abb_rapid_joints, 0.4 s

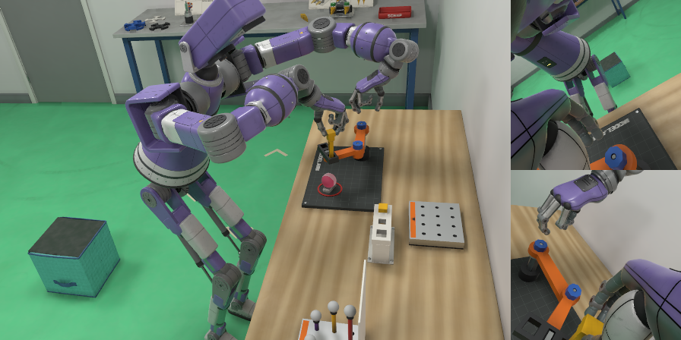R joints 129 29 -86 114 -103 66 -134, 463 54 248, 0 3 -100, 71 70 2, 18, tips 15 29 124, 24 62 126, 6 63 125, -10 42 56. L joints 134 42 -112 62 130 -114 -137, 495 298 206, 0 0 -100, 93 37 0, 44, tips 15 -17 124, 24 -77 125, 6 -77 125, -10 -40 66. Torso joints 410. Base. Camera 957 -1116 970, -46 70 -55, 87 48 -12
T_ROB_R: MoveAbsJ [129.4,29.1,-86.3,114.1,-102.6,65.6,-133.5], vmax, fine, tool0;
T_ROB_R: g_MoveTo 18.4;
T_ROB_R: Set_thumb [15.3,29.1,124.0];
T_ROB_R: Set_index [24.0,62.2,125.7];
T_ROB_R: Set_middle [5.8,62.9,124.8];
T_ROB_R: Set_ring [-10.3,42.3,55.9];
T_ROB_L: MoveAbsJ [134.2,41.7,-112.3,61.8,130.2,-114.3,-136.8], vmax, fine, tool0;
T_ROB_L: g_MoveTo 44.3;
T_ROB_L: Set_thumb [15.1,-17.3,124.0];
T_ROB_L: Set_index [23.5,-76.8,125.2];
T_ROB_L: Set_middle [6.1,-76.5,124.9];
T_ROB_L: Set_ring [-10.0,-40.4,66.0];
Set_torso [410.5];
Set_base [0.0,0.0,0.0];

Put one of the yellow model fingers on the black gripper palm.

T_ROB_R: MoveAbsJ [125.4,29.4,-88.9,115.6,-108.5,63.3,-131.5], vmax, fine, tool0;
T_ROB_R: g_MoveTo 3.6;
T_ROB_R: Set_thumb [17.5,51.1,116.3];
T_ROB_R: Set_index [21.8,48.6,120.9];
T_ROB_R: Set_middle [5.4,53.4,120.7];
T_ROB_R: Set_ring [-10.3,42.3,55.8];
T_ROB_L: g_MoveTo 44.1;
T_ROB_L: Set_thumb [14.9,-17.3,124.0];
T_ROB_L: Set_index [22.7,-76.8,125.0];
T_ROB_L: Set_middle [6.1,-76.4,124.9];
T_ROB_L: Set_ring [-10.0,-40.5,65.6];
Set_base [-0.1,-0.2,0.0];
